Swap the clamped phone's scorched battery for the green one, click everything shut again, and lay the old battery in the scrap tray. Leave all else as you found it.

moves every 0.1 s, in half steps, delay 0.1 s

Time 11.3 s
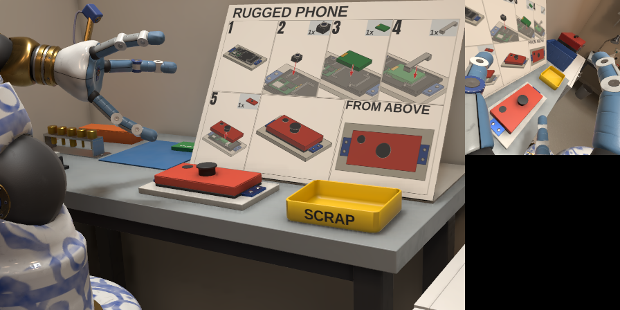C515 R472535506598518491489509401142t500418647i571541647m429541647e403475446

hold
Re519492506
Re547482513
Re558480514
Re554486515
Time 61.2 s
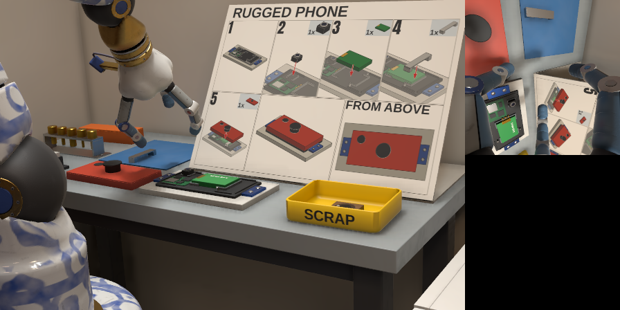C515 R470557534520583552584458534085t500448647i543525647m457525647e415470439

R470516564478498517500t500501500m500499500
R474520559471498514500t500508499i493496499m507496499e479536605
R474526556465498513500t500501500i501500500m499501500
R478532551458498514500t500501500i500499500m500501500
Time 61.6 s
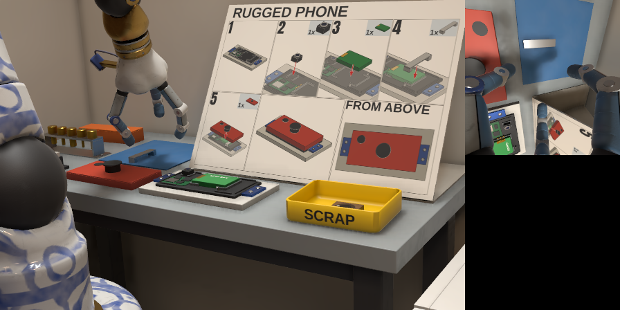C515 R464561547511593535587474542077t500451646i539523646m461522646e416473458

R488534544455500513500t500499500i504502500m496503500
R493534530461500511500t500502500
R496528515472500509500
R499516506485500506500
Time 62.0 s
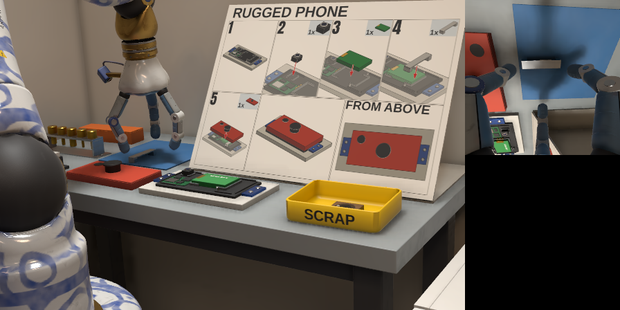C515 R461569554503600505588495547081t500450647i542524646m458524646e415488483

hold
R500498500500500500500
hold
R500500500
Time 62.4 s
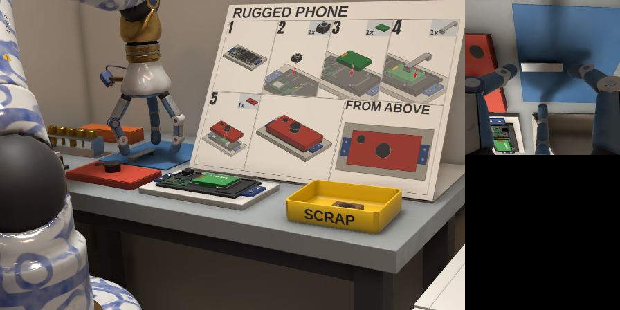C515 R461570555501600500588499547081t500451647i542524646m458525646e416492488

R502508499
R502516496501502502500
R502518499
R502514499
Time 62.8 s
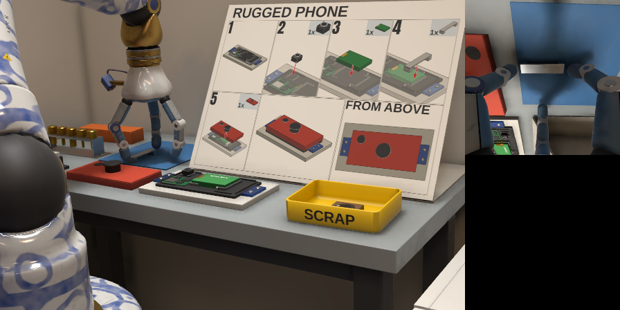C515 R461573554501600501589499546081t500451647i542524646m458525646e416492488

hold
R500502500
hold
hold
Rt500502500i498499500m501499500
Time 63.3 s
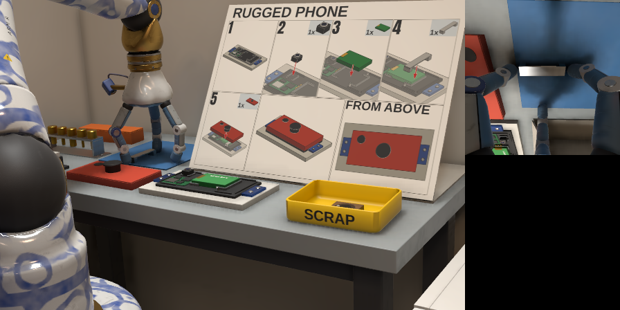C515 R461574554501600501589499546081t500451647i542524646m458525646e416492488

Rt500507500i494496500m506496500
Rt500504500i498499500m503498500
Rt500504500i494497500m506496500
Rt500507499i490495499m510494499
Rt500508498i489494498m511494498
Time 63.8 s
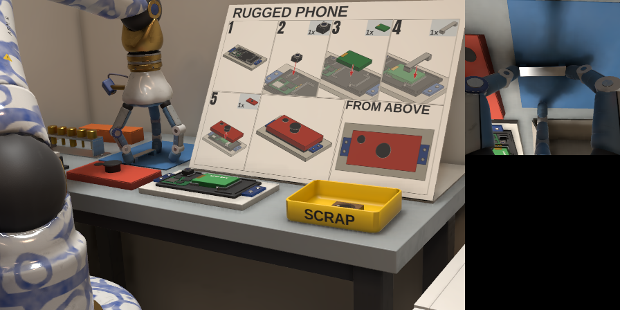C515 R461574554501600501589499546072t500456647i538522646m462522646e416492488

R500498500t500510498i489493498m510494498
R500486500t500510499i490491498m507496499
R500474500i492489498
R500478497t500509499
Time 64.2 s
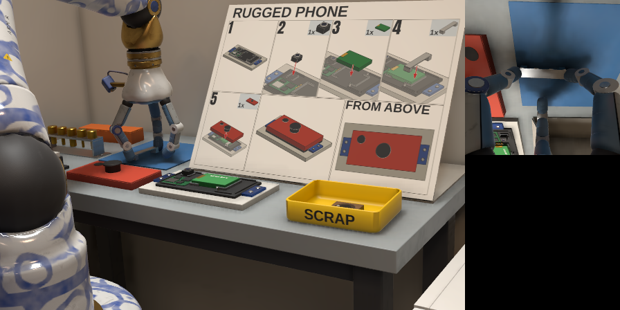C515 R461572555501600501589499546059t500458646i533524646m473515645e417492488

Ri493488498
R500498500
hold
hold
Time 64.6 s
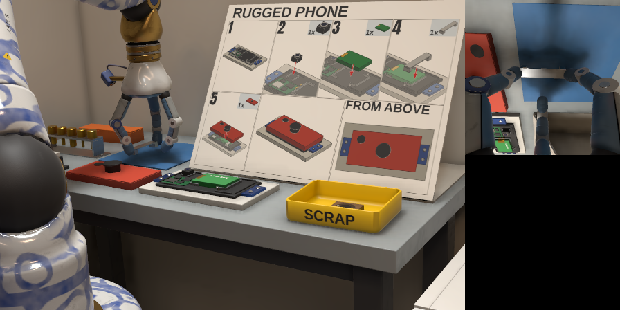C515 R461570554501600501589499546058t500459647i534523646m475514645e417491487

R502490499506500498500
R504476495516500495500i493487498e488474467
R507466482531500495500e486452434
R514468472541500492500
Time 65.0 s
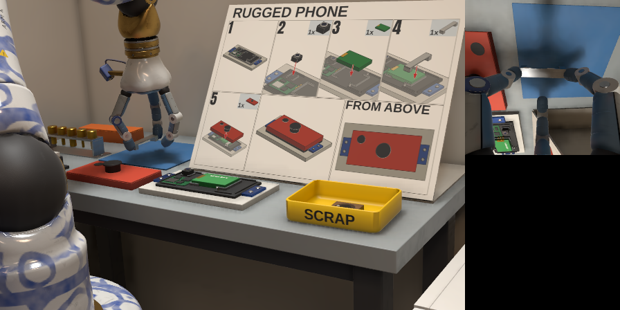C515 R462567554503599510589493546059t500458647i535523647m475514645e416488484

R528468454548500487500
R538470440550500483500
R542478432540502483500e550442366
R542488432528502484500e525470399
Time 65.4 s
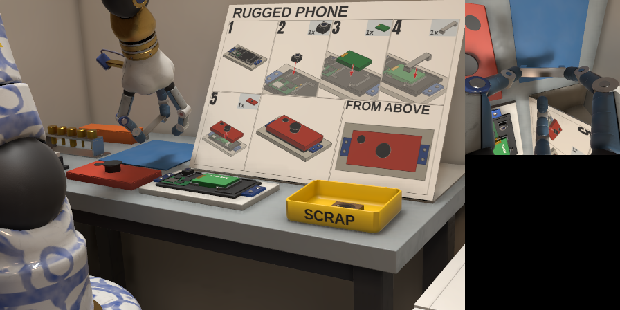C515 R469560544512589544587469539059t500458647i536522647m475514645e419472457

R543492433521502485500e488490430
R548492427514504485500e465500449
R552494422504506485500e463506463
R554498422493506488500
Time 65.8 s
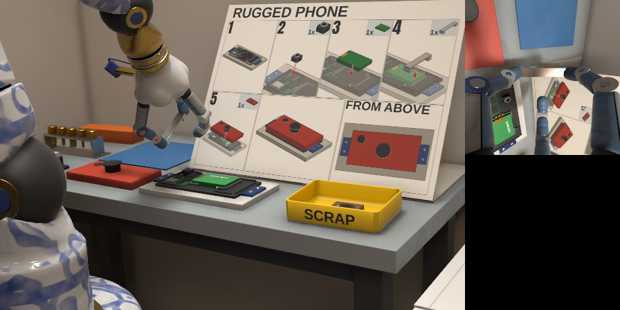C515 R479558528523580555583455532059t500458647i536522647m475514645e420468439

R556502424482506493500
R557508423472506499500
R555514427463504507500
R550520436456504518500
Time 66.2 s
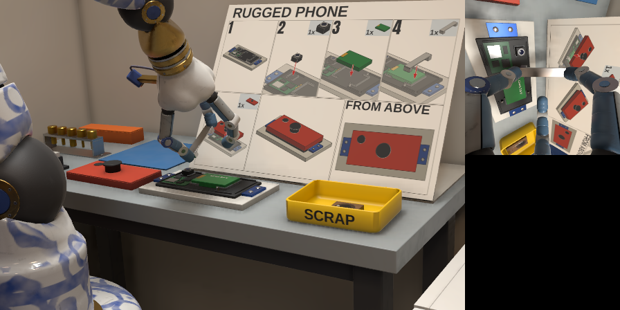C515 R491560510526587542583457536059t500458647i536522647m475514645e416469439

R542522446452504523500e598484522
R531522462458502524500e635484484
R523516473467500522500e673494444
R516510485476502518500e666510439
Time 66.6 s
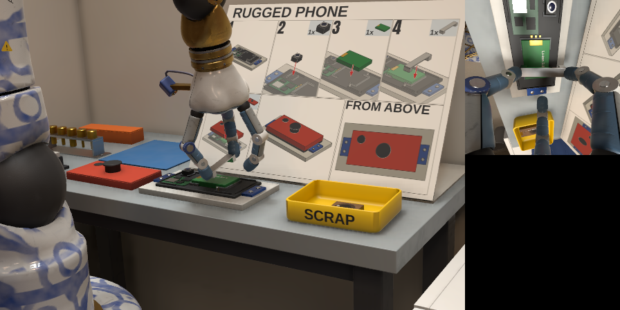C515 R498566499510599513589486544059t500458647i536522647m475514645e436467442

R514512492481502514500
R506512498486500508500
hold
hold
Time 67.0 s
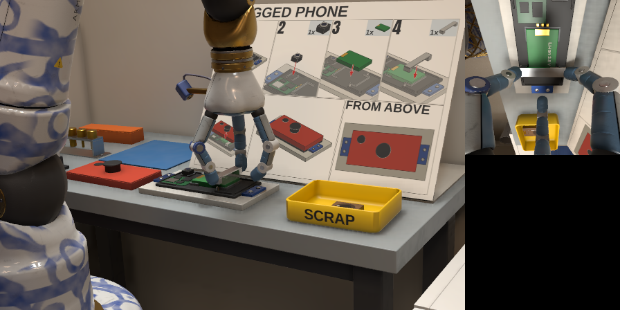C515 R500569498501600501589499545059t500458647i536522647m475514645e464469433

hold
R502504499
R502508499500498500500
R503508500
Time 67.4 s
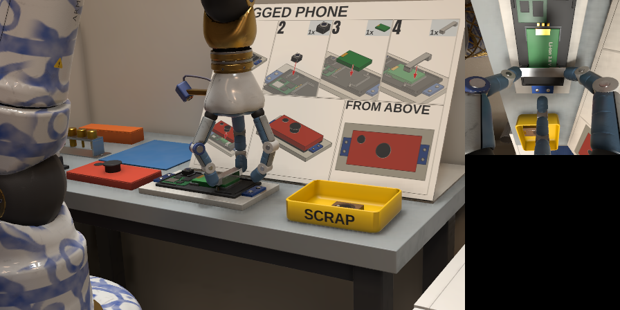C515 R500569497501600501589499545059t500458647i536522647m475514645e464470433

R503508500
R500508500
R500506500
R500504500
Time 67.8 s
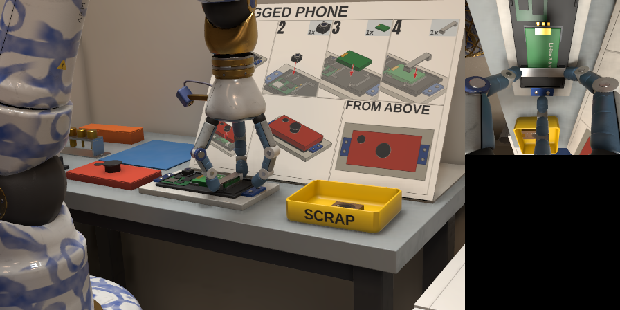C515 R500571497501600501589499545059t500458647i536522647m475514645e466470433

hold
hold
R502500499t500507499i493492498
Rt500502500i498497500
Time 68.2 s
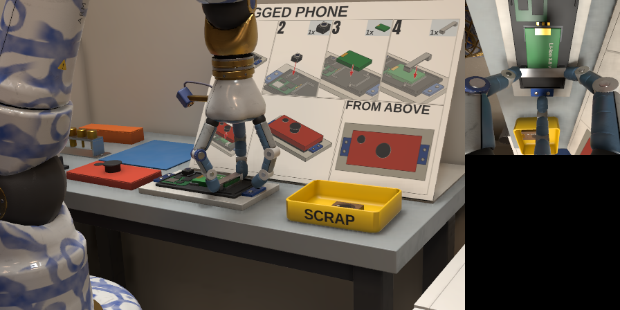C515 R500571497501600501589499545059t500458647i536522647m475514645e466470433

R503502498t500499500i501500500
Rt500499500i501501500m499501500
R503500498t500498500i501501500m498501500
R502496499t500498500i502501500m497502500
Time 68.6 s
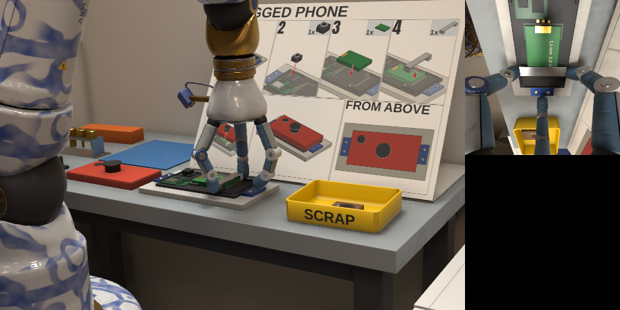C515 R501572497501600501589499545062t500456647i538523647m474515645e467470433

R500484500t500495500i505502500m492504501
R500476500t500492500i507503500m485509502
R500482500t500495500i505502500m486508502
Ri502500500
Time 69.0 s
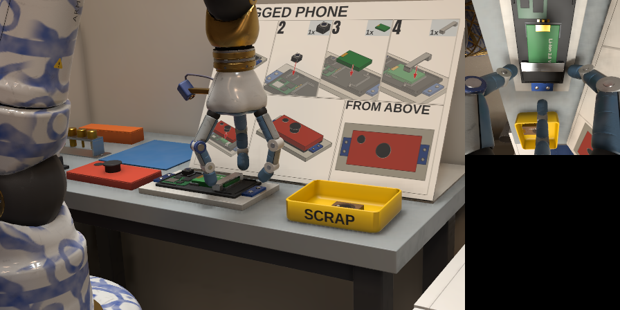C515 R501568497501600501589499545077t500450647i543525647m465520646e465470433

Rm495503500
hold
Rt500503500i498499500m503499500
R498500501t500508500i493496500m508495500
R497500502t500512500i490494500m510494500
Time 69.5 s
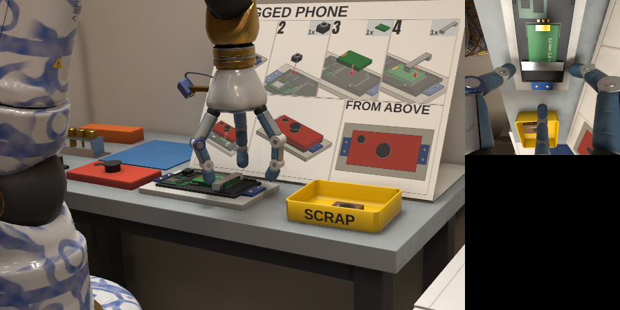C515 R501568497501600501589499545083t500450647i543525647m458524647e464470433

R497500502t500512500i490494500m510494500
R497500502t500512500i489494500m509495500
R497500502500502500500t500506500i495497500m505497500
R494502502t500505500i495497500m504498500
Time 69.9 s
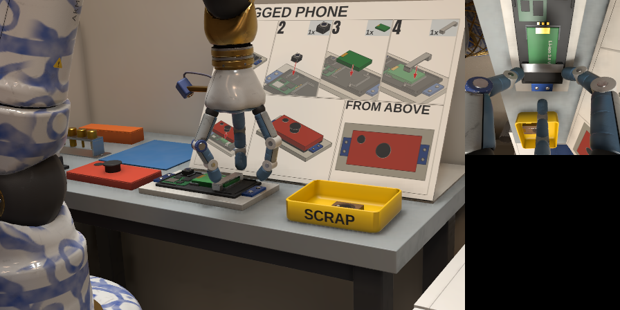C515 R500568498501600501589499545058t500463647i533519647m469518647e464470433

Rt500508498i491495497m509495498
R497500502t500502500i497499500m501499500
R497500502i499500500
R497502502m497502501
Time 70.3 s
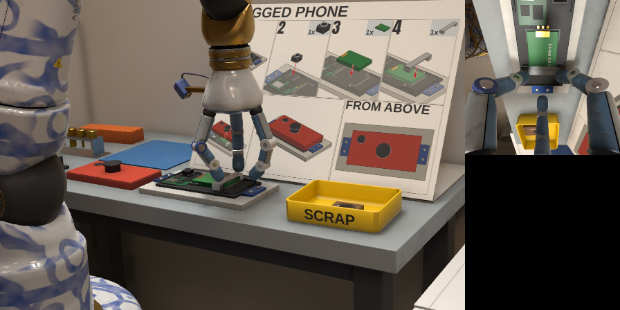C515 R499568498501600501589499545041t500471646i525514646m476514646e464469433

R497506502
R498512501i501500500
R500514500
R502518499
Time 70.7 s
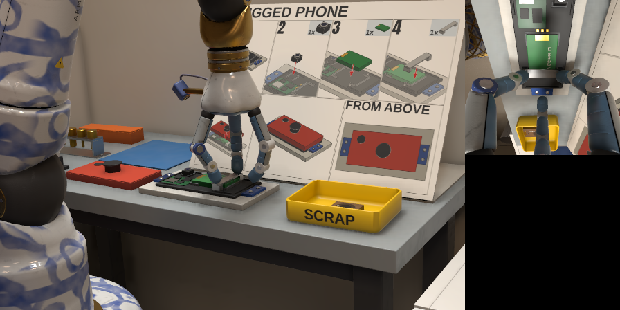C515 R499569498501600501589499545046t500469647i526516646m473516647e465470433

R502518499t500499500
Ri502500501
hold
hold
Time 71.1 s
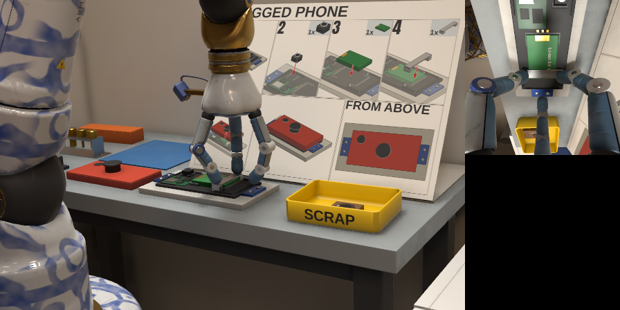C515 R499569498500600501589500545046t500469646i526516645m473516647e466470433

Rt500501500i498498500m504498498
Rt500506499i493495499m509494497e518508494
Rt500510497i487492496m515491494e535514484
Rt500513496i484490494m515491493e545518479
R502510499t500512497i486491495m510494496e542518476
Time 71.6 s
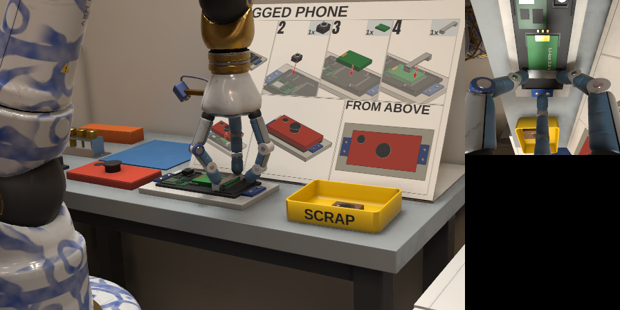C515 R498569498500600501589500545039t500469645i525515645m480511644e469471431

R504490502502502493500t500506499i498498499m500501500e517508475
R500466503509502488500t500494502i510506504m488507505e474490472
R484458505525500479500t500487504i516509506m482510506e443480450
R471466511539500471500i514508505m485509505e440486425
